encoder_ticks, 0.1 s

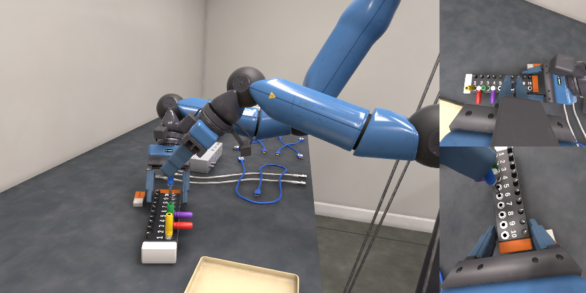R joints 30 17 78 33 -100 86, 526 -331 29, 19 51 -84, 93 -36 0, 70. L joints -51 31 73 -15 -67 23, 541 -268 130, 55 -31 -77, -49 -87 0, 12. Torso joints 692. Camera 733 334 375, -43 -85 -30, -90 43 6
2385,2247,2939,2425,915,3024,70,1469,2398,2879,1883,1285,2305,12,692

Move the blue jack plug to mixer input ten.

2425,2255,2916,2450,905,2985,48,1454,2413,2852,1883,1297,2306,0,692
